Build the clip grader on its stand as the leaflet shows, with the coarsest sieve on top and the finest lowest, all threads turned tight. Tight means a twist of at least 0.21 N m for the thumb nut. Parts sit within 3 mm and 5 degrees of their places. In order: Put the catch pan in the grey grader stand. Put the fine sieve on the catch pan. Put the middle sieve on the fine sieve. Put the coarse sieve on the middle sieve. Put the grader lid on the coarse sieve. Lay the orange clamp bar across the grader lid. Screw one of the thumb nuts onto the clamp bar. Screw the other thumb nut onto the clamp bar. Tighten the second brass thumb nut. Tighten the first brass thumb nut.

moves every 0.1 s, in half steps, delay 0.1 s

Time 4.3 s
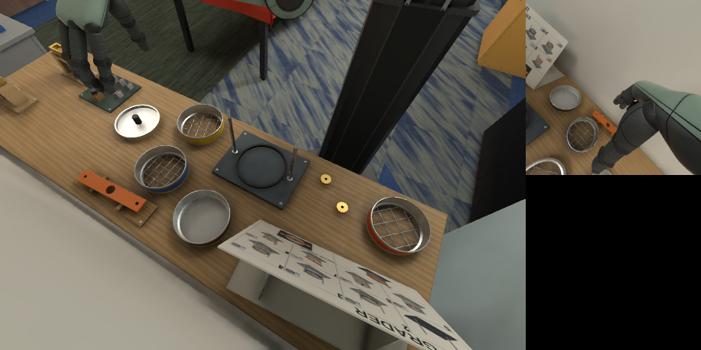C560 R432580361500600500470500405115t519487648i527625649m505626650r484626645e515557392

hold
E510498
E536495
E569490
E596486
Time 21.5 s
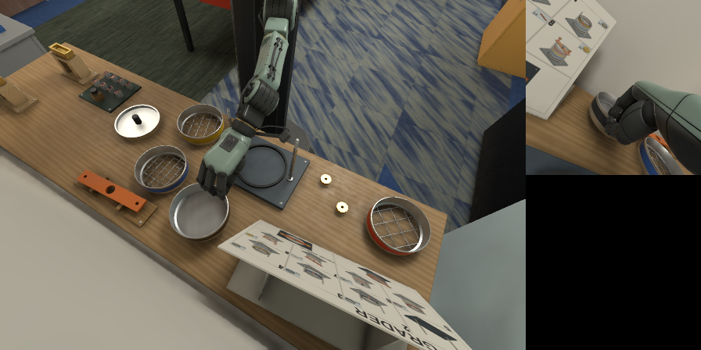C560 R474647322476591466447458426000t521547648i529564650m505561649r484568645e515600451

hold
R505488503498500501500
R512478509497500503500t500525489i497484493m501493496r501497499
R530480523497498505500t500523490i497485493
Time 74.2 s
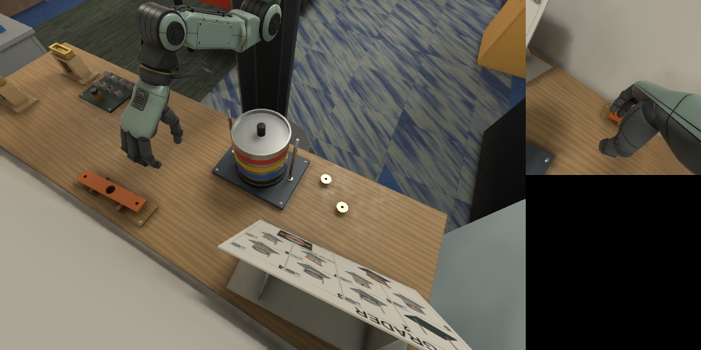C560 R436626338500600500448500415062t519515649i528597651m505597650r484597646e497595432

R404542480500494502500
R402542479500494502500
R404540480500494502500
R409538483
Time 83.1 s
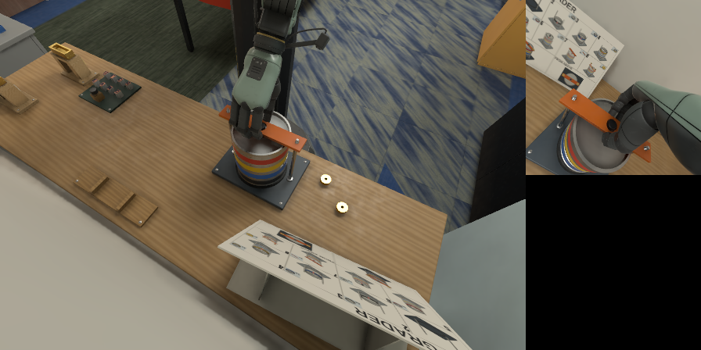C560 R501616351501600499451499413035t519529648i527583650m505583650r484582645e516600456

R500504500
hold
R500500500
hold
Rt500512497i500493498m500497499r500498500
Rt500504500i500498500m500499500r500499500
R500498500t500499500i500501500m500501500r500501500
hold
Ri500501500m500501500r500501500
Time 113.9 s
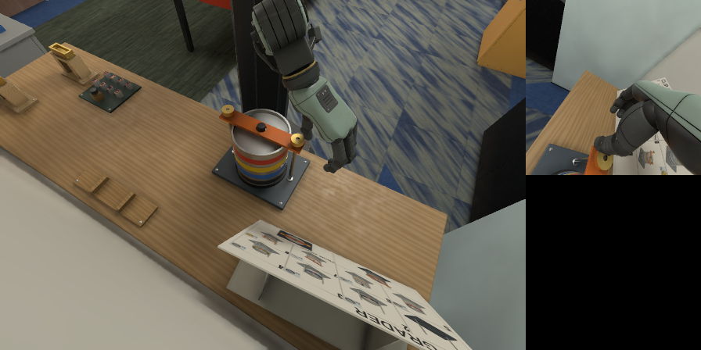C560 R534610330499600500576501435057t529519649i527595650m505596650r484596646e514594422

R454502493t489499500
R460502515t492495500
R476500533t496491500
R492502541t500489500
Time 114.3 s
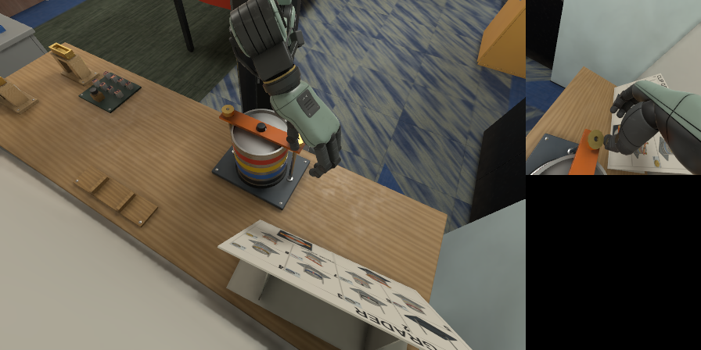C560 R526611330500600500576500435051t513526648i527595650m505596650r484596646e511593421

R512502538t505490501
R528504529t508494501
R539504511t510499501
R541502493t509504501
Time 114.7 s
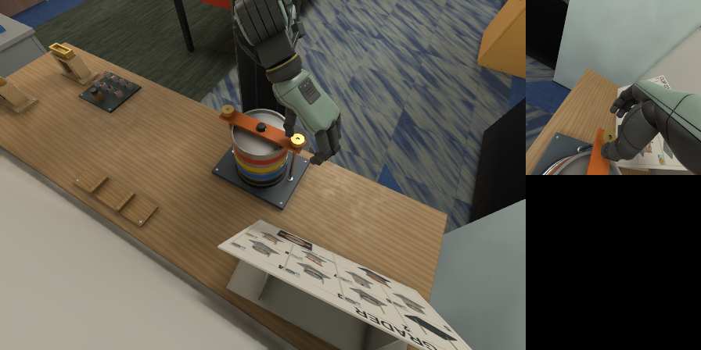C560 R529611337499600500576500435068t516508648i527595650m505596650r484596646e513595427

R532500477t506508500
R519500463t502510500
R497502458t498510500
R478502464t494508500
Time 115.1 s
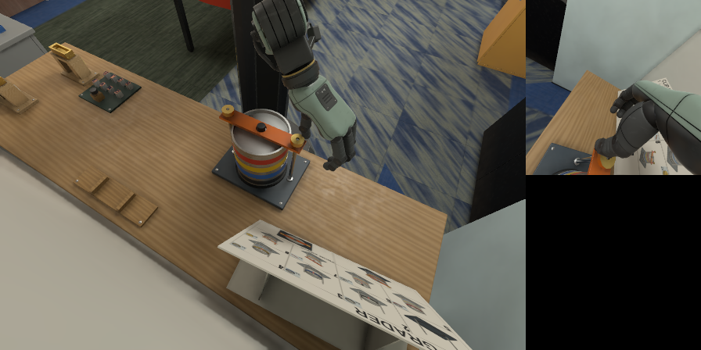C560 R534611332500600500576501435062t528515649i527595650m505596650r484596646e514594424

R459500480
R455500498t491498500
R461502518t491492500
R473502535t494486501
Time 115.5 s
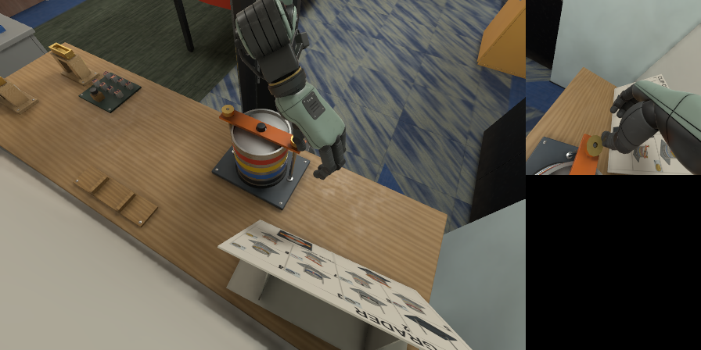C560 R527611329500600500576500435047t517529647i527595650m505596650r484596646e511593421

R494502542t499484501
R513502540t504486501
R531502528t507492501
R541502509t508498501
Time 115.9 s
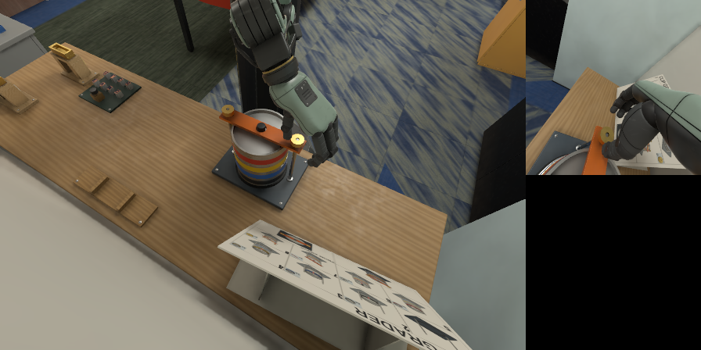C560 R528611337500600500576500435066t515510648i527595650m505596650r484596646e512595427

R538502488t506502500
R529502474t504507500
R510500463t501510500
R495500460t497511500
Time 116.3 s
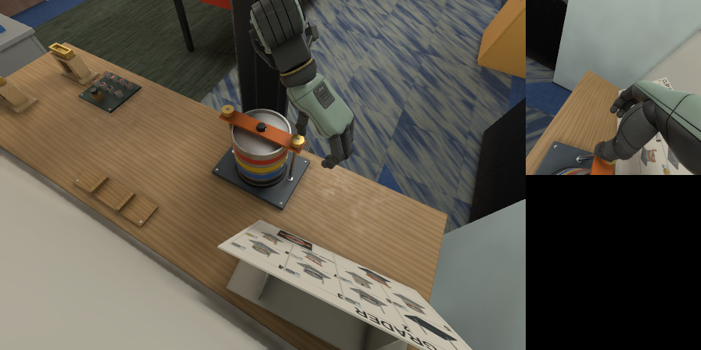C560 R534611333500600500576501435067t528509649i527595650m505596650r484596646e514594424

R475500466t493510500
R458500476t491508500
R451502497t488499500
R457502519t487493500
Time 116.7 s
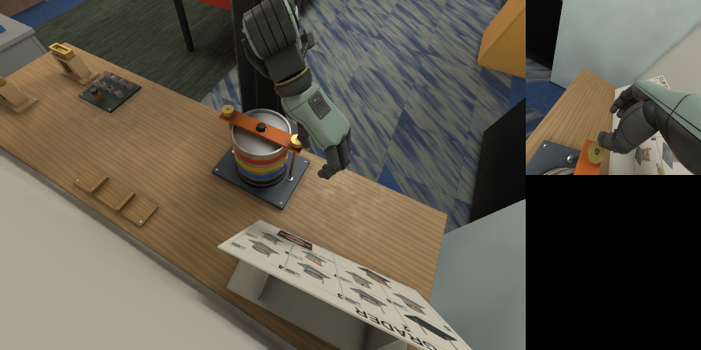C560 R529611328500600500576500435044t526532647i527595650m505596650r484596646e512593420

R475502537t487485501
R495502546t494482501
R516504539t501485501
R531504524t505490501
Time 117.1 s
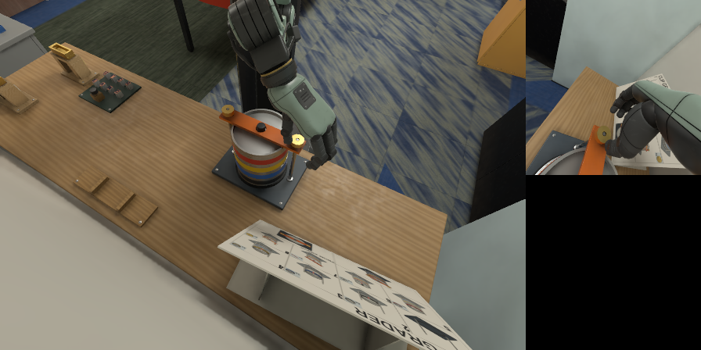C560 R526611336500600499576500435063t509513647i527595650m505596650r484596646e511595426

R540504505t509497501
R536502486t508502501
R525500471t508508501
R511500461t504513501
